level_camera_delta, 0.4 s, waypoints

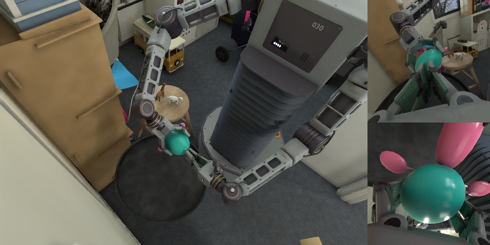R 43 869 463, 66 70 -27, 66 -38 65, 101. L 97 850 395, -64 17 75, 76 3 65, 5. Camera 1527, 7 83 55, 100 -8 0

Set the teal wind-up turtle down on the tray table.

R500501501509498490489 L499500500452512557495
